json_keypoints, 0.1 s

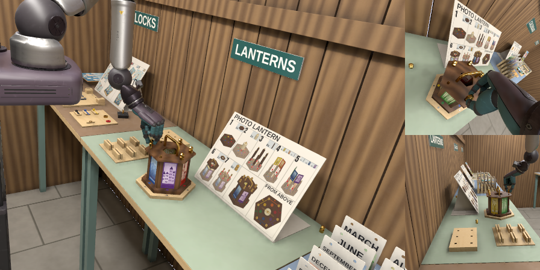R 404 29 171, 5 -3 -100, 76 -65 6, 2, tips 15 33 124, 16 56 125, 6 44 68, -9 40 60, -20 37 57. Base. Camera -32 -948 646, 51 78 -37, 86 -48 16
{"arm": {"points": [398.2, 32.0, 290.8, 395.9, 35.9, 170.4, 412.6, 21.6, 171.6], "thumb": [14.8, 33.0, 124.0], "index": [16.0, 56.2, 125.4], "middle": [6.2, 43.9, 68.0], "ring": [-9.5, 40.2, 59.8], "little": [-19.9, 37.2, 56.8]}, "base": [0.0, 0.0, 0.000]}

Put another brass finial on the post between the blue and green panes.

{"arm": {"points": [397.4, 32.0, 286.7, 395.8, 35.3, 166.4, 411.0, 22.4, 167.5], "thumb": [16.2, 46.0, 120.0], "index": [18.0, 43.7, 120.4], "middle": [6.1, 43.8, 67.7], "ring": [-9.6, 40.3, 59.1], "little": [-19.3, 37.3, 57.3]}, "base": [0.0, -0.1, 0.000]}
